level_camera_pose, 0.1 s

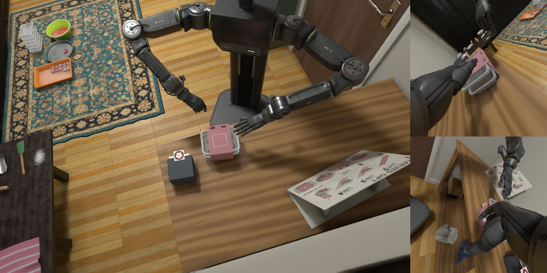R -142 1140 691, 5 100 -4, 92 -6 -39, 42, tips 13 2 104, 13 76 106, 5 37 62, -8 34 56, -18 33 51. L 112 1136 569, -9 100 -2, 98 10 20, 23, tips 47 -87 62, 22 -121 81, 4 -126 89, -14 -119 86, -33 -103 71. Base. Camera 2049, -9 90 42, 100 9 0
R464785423505600496592494461042t500500500i500500500m500500500r500500500l500500500 L528784392491600498598510520023t500500500i500500500m500500500r500500500l500500500 B500500500

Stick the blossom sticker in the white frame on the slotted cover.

R459785415514598484585480452027t500513500i500490500r500501500 L528785390487599497597513519024m500497496r500498496
